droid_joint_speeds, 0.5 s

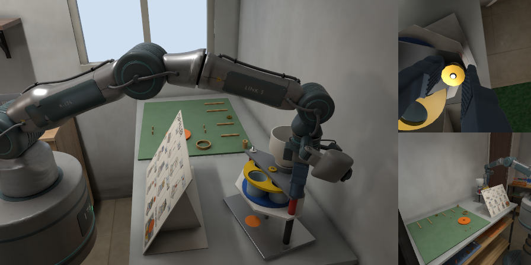R joints 15 60 45 0 74 -167, 753 -193 221, 0 0 -100, -46 -89 0, 29. Torso joints 243. Base. Camera 424 -747 733, 12 86 -49, 99 -15 -1

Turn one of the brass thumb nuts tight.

[-0.01, -0.07, 0.14, 0.00, -0.08, 1.50, 0.74, 0.000, 0.000, 0.000, 0.000]
